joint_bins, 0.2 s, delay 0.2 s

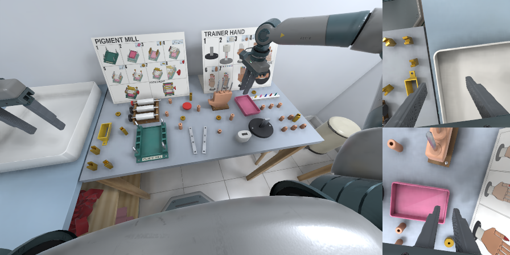R joints 113 54 -121 96 -78 76 -57, 616 -393 61, 0 0 -100, 100 7 0, 26. L joints 116 74 -103 121 -78 97 -134, 462 424 147, 0 0 -100, 0 100 0, 80. Torso joints 606. Camera 126 -13 501, 56 -11 -82, -19 -98 0

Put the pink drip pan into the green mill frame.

124 127 126 128 126 122 129 51 128 128 128 128 128 128 128 159 128
